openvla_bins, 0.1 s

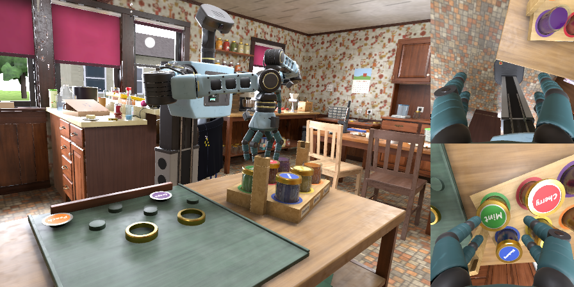R 140 38 855, -4 98 18, 82 -8 57, 68, tips 19 -42 131, 19 42 131, -19 42 131, -19 -42 131. L 233 -141 1217, -5 98 19, -58 13 -81, 112, tips 19 66 131, 19 -66 131, -19 -66 131, -19 66 131. Base. Camera 340, 5 -98 -19

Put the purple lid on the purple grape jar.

109 129 125 128 120 127 154 128 128 128 128 128 128 128 128 128 128 128 128 128 128 128 128 128 128 255 128 128 128 128 128 128 128 128 128 128 128 128 128 128 128
